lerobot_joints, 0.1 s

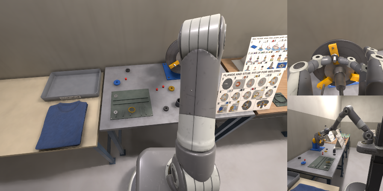R joints -7 37 -35 102 112 48 -31, 830 -152 1167, 90 10 -42, 0 -97 -24, 17, tips 0 -23 158, 30 95 176, 0 18 160, -30 94 177. Torso joints 835. Base. Head 0 54. Camera 13 156 1694, 59 0 -81, 0 -100 0
{"j1.pos": -7.5, "j2.pos": 37.0, "j3.pos": -34.7, "j4.pos": 101.6, "j5.pos": 111.5, "j6.pos": 47.8, "j7.pos": -30.6, "grip.pos": 11, "thumb_x.pos": 0.0, "thumb_y.pos": -22.8, "thumb_z.pos": 157.8, "index_x.pos": 30.3, "index_y.pos": 95.3, "index_z.pos": 176.5, "middle_x.pos": 0.0, "middle_y.pos": 17.8, "middle_z.pos": 160.1, "ring_x.pos": -30.3, "ring_y.pos": 94.4, "ring_z.pos": 176.5, "t1.pos": 834.5, "forward.pos": 0.0, "left.pos": 0.0, "turn_left.pos": 0.0, "pan.pos": -0.1, "tilt.pos": 53.9}

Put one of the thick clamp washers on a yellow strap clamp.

{"j1.pos": -7.4, "j2.pos": 38.8, "j3.pos": -34.3, "j4.pos": 99.5, "j5.pos": 112.3, "j6.pos": 47.2, "j7.pos": -29.9, "grip.pos": 2, "thumb_x.pos": 0.0, "thumb_y.pos": -18.7, "thumb_z.pos": 155.5, "index_x.pos": 30.3, "index_y.pos": 95.2, "index_z.pos": 176.5, "middle_x.pos": 0.0, "middle_y.pos": 10.1, "middle_z.pos": 156.5, "ring_x.pos": -30.3, "ring_y.pos": 95.1, "ring_z.pos": 175.9, "t1.pos": 834.5, "forward.pos": -0.1, "left.pos": 0.0, "turn_left.pos": 0.0, "pan.pos": 0.0, "tilt.pos": 53.8}
